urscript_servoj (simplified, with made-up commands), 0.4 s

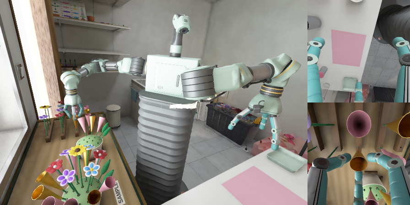R joints 111 103 -124 115 -129 96 54, 266 -540 148, 0 0 -100, -36 93 0, 38, tips 0 -27 147, 24 14 147, -24 14 146. L joints 94 -11 72 139 30 124 97, 254 400 325, 0 0 -100, 0 -100 0, 142, tips 0 82 147, 71 -41 147, -71 -41 147. Torso joints 451. Base. Camera 837 201 591, -87 -33 -36, -38 92 8
right: servoj([1.9413, 1.8014, -2.1655, 2.0135, -2.2554, 1.6687, 0.9473])
right: rq_move(186)
right: set_thumb([0.000, -0.027, 0.147])
right: set_index([0.024, 0.014, 0.147])
right: set_middle([-0.024, 0.014, 0.146])
left: servoj([1.6324, -0.1945, 1.2554, 2.4248, 0.5284, 2.1606, 1.6954])
left: rq_move(0)
left: set_thumb([0.000, 0.082, 0.147])
left: set_index([0.071, -0.041, 0.147])
left: set_middle([-0.071, -0.041, 0.147])
set_torso([0.451])
set_base([0.000, 0.000, 0.0000])

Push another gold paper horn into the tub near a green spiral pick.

right: rq_move(224)
right: set_thumb([0.000, -0.022, 0.146])
right: set_index([0.019, 0.011, 0.146])
right: set_middle([-0.019, 0.011, 0.145])
set_base([0.000, 0.000, 0.0001])
